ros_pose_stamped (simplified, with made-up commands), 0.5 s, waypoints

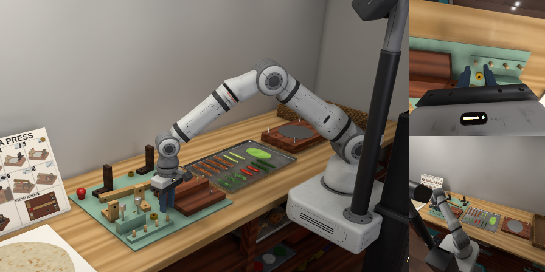R 389 538 79, 0 0 -100, -20 98 0, 30. Base. Camera -606 1355 890, 66 -64 -40, -69 -73 4
pose: {position: {x: 0.3887, y: 0.5383, z: 0.0793}, orientation: {x: -0.102, y: 0.995, z: 0.001, w: 0.001}}
gripper: {position: 0.0298}
base: {forward: 0.0000, left: 0.0000, turn_left: 0.000}

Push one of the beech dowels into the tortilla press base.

pose: {position: {x: 0.3889, y: 0.5351, z: 0.0430}, orientation: {x: -0.098, y: 0.995, z: 0.000, w: 0.001}}
base: {forward: 0.0001, left: 0.0000, turn_left: -0.001}
